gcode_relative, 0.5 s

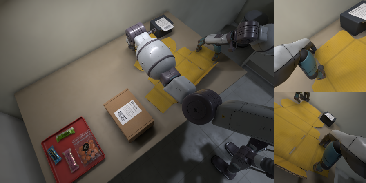R 690 -42 22, 1 0 -100, 99 12 1, 85, tips 21 5 153, 30 111 154, 6 110 154. L 973 289 21, -16 -7 -99, -98 10 15, 26, tips 24 -26 133, 25 -91 135, 9 -54 93. Base. Camera 419 661 776, 39 -24 -89, -60 -80 -4

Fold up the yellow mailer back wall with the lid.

T1 G91 G1 X0.2 Y0.0 Z-1.0 A0.0 B0.0 C0.0 S85.7
T1 M100 (middle) -1.1 1.6 0.5
T2 G91 G1 X-34.2 Y-5.9 Z81.3 A-9.2 B0.7 C0.6 S26.3
